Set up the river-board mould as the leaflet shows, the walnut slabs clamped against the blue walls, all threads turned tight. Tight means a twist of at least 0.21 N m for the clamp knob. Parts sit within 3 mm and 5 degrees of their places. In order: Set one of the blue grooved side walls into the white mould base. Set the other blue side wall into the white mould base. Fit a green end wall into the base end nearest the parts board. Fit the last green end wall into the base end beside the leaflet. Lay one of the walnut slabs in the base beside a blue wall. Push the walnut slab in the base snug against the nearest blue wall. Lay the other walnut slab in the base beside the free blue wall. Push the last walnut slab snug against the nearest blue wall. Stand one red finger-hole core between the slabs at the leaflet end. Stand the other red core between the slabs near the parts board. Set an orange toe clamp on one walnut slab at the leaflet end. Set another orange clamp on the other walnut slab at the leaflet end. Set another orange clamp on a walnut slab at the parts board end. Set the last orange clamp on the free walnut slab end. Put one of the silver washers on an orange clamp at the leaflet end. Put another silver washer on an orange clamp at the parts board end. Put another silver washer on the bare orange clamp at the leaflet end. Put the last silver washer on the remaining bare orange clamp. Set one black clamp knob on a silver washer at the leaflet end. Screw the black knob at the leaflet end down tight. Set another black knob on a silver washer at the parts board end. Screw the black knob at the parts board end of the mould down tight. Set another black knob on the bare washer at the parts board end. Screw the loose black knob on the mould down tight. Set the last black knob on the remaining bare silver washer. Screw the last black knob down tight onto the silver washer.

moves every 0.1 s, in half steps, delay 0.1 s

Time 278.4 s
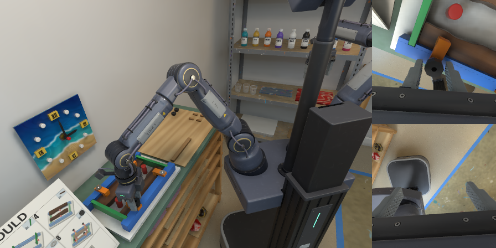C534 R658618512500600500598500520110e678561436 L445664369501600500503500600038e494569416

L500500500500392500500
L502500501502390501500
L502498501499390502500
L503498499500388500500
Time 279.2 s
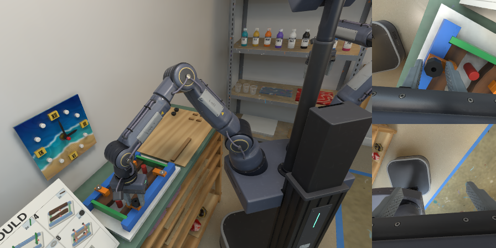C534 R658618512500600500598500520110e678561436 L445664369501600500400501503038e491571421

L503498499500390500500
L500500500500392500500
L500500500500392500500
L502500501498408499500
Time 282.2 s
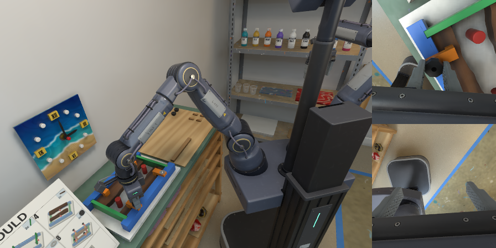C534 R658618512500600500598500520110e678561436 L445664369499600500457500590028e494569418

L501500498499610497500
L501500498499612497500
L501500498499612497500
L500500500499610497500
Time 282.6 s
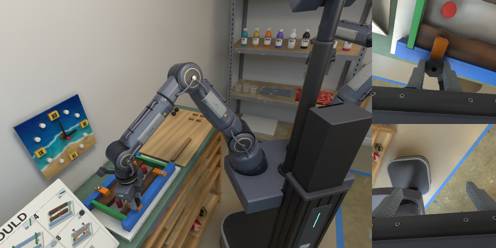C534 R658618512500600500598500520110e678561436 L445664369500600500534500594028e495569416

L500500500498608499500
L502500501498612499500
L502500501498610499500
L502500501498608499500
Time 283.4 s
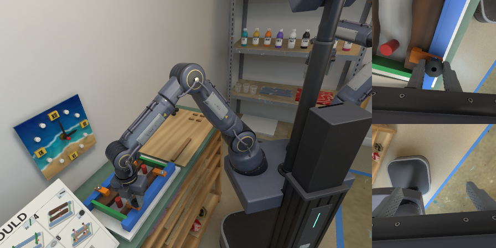C534 R658618512500600500598500520110e678561436 L445665369500600500594500467028e497568412

hold
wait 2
L502500501500500500510
hold
hold
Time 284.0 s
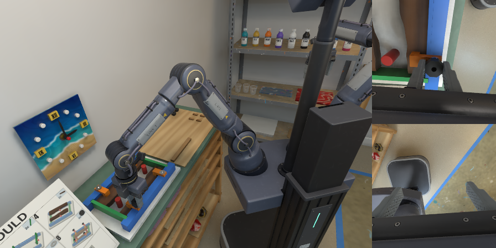C534 R658618512500600500598500520110e678561436 L445665369500600500589500454028e497568412

hold
L501498498498482499500
L501498498498442499500
L500498500499408502500
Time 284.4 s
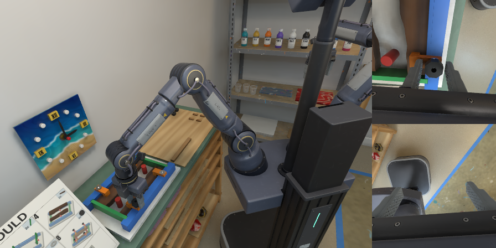C534 R658618512500600500598500520110e678561436 L445665369501600500591499457038e497568412

L500498500499394502500
L501498498500392500500
L500498500500392500500
L502500501500392500500
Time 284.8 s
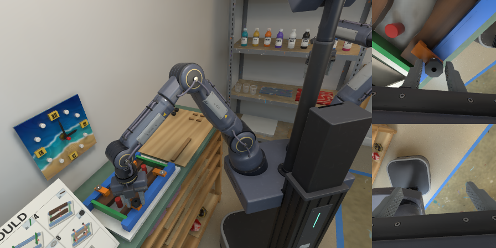C534 R658618512500600500598500520110e678561436 L445665369501600500596500527038e496568414

L502500501500392500500
L502500501500390500500
L500498500497390501500
L501498498497392501500
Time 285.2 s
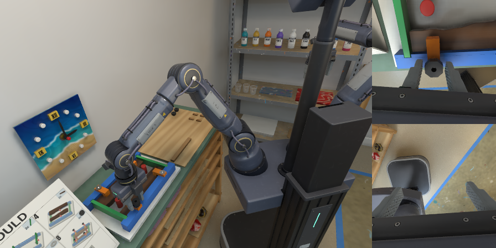C534 R658618512500600500598500520110e678561436 L445665369501600500549500587038e495569415

L503498499500390500500
L502500501502392501500
L500500500499390502500
L500500500500392500500
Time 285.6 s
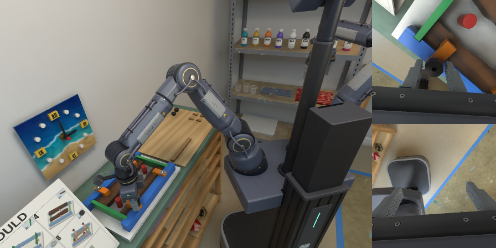C534 R658618512500600500598500520110e678561436 L445665369501600500473500596038e494569417

L502498501500392500500
L502498501500390500500
L502498501500390500500
L501500498499392502500
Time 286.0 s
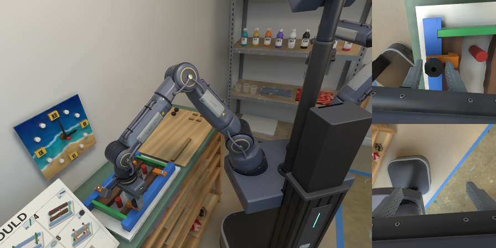C534 R658618512500600500598500520110e678561436 L445665369501600500413501549038e492570420

L501500498497392501500
L502500501500404500500
L500498500500446500500
L501498498500484500500
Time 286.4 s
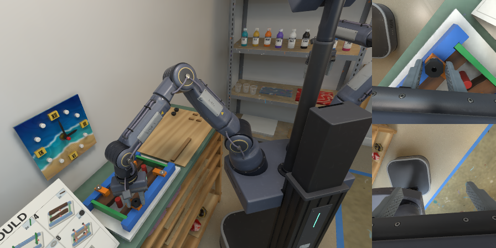C534 R658618512500600500598500520110e678561436 L445665369501600500403501477038e490572423

hold
hold
L502498501500500500461
hold
hold
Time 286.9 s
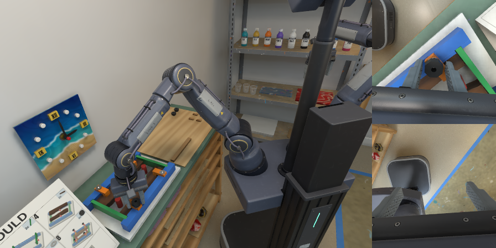C534 R658618512500600500598500520110e678561436 L445665369501600500405501470038e490572423

hold
hold
hold
L500500500500516500500
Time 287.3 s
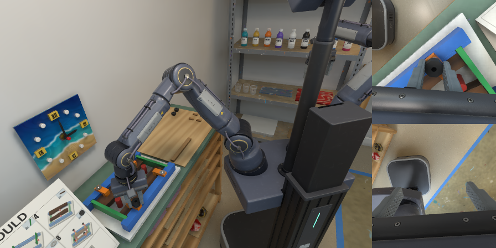C534 R658618512500600500598500520110e678561436 L445665369501600500405501470028e490572423

L500500500500554500500
L500500500500588500500
L501500498500602500500
L501500498500604500500
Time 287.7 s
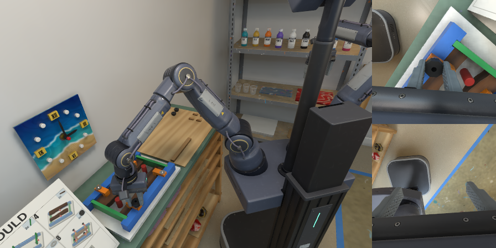C534 R658618512500600500598500520110e678561436 L445665369501600499400501503028e491571422

L501500498501604498500
L502500501501602498500
L502500501501604498500
L502500501501604498500
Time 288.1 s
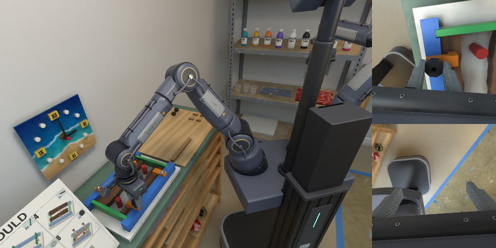C534 R658618512500600500598500520110e678561436 L445665369500600499428501570028e493570419

L502500501501604498500
L500500500501604498500
L500500500501604498500
L500500500499606497500
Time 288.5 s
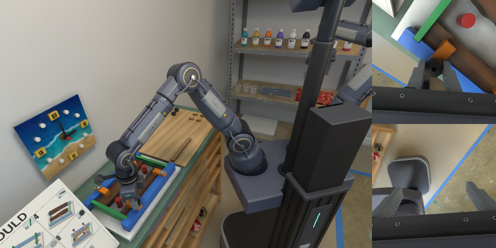C534 R658618512500600500598500520110e678561436 L445665369500600500494500600028e495569417

L502500501499602497500
L502500501499604497500
L502500501499604497500
L502500501499600497500
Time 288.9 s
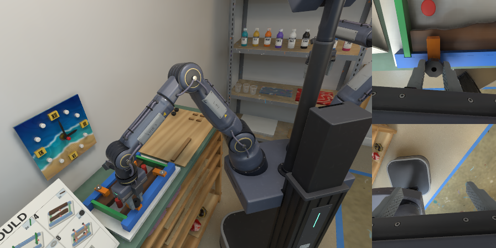C534 R658618512500600500598500520110e678561436 L445665369500600500564500577028e496568415

L502500501499584497500
L502500501501568498500
L502500501501564498500
L502500501501554498500
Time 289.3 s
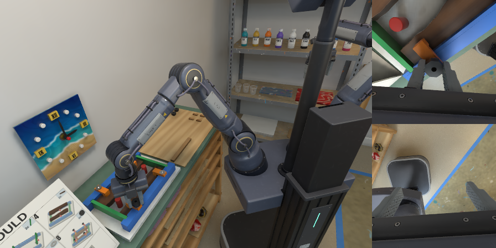C534 R658618512500600500598500520110e678561436 L445665369500600500596500526028e496568414

L500498500500500500500
hold
hold
hold
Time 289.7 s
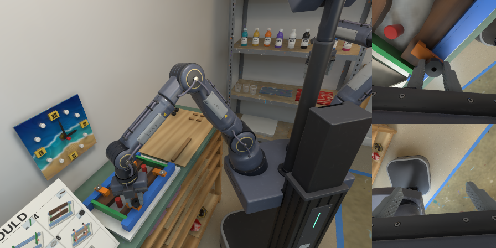C534 R658618512500600500598500520110e678561436 L445665369500600500599500514028e497568413

hold
L500498500500500500500
L500498500500508500500
L500498500500518500500
L500498500500524500500
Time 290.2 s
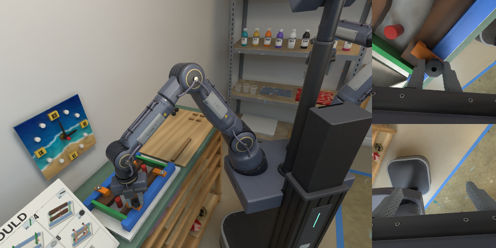C534 R658618512500600500598500520110e678561436 L445665369500600500599500512028e497568413

L500498500500524500500
L500498500500516500500
hold
hold
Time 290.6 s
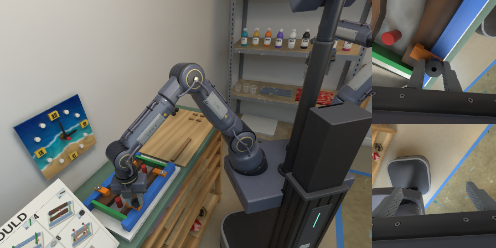C534 R658618512500600500598500520110e678561436 L445665369500600500600500499028e497568413

L500498500500510500500
L500498500500518500500
L500498500500516500500
hold
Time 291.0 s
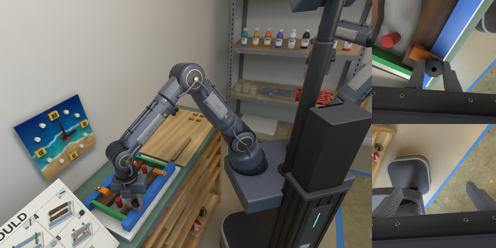C534 R658618512500600500598500520110e678561436 L445665369500600500600500493028e497568413

hold
L500498500500502500511
hold
hold
hold
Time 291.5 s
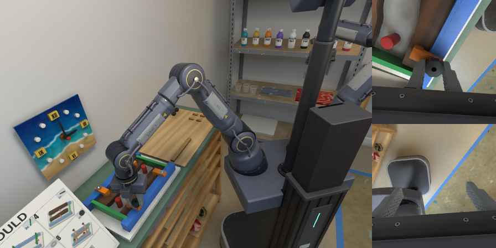C534 R658618512500600500598500520110e678561436 L445665369500600500600500491029e497568413

L502500501
hold
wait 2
L502486501
L502470505500498500500
